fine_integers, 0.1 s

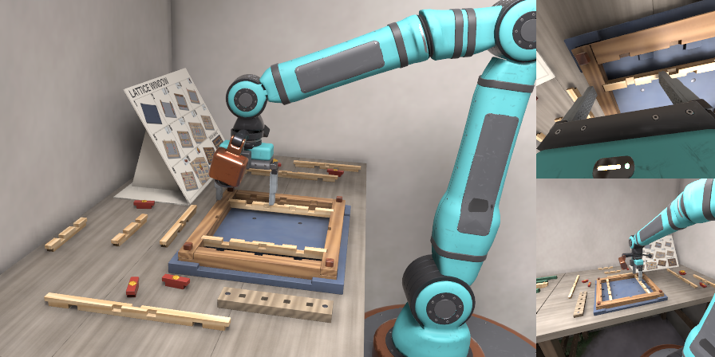R 509 5 850, 0 0 -100, -99 11 0, 109. Camera 398 1089 1264, 5 -95 -32, -100 -7 4
50929,484,84988,-20973,23367,46,10887

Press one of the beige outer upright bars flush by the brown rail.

50816,515,83914,-21159,23624,601,11000
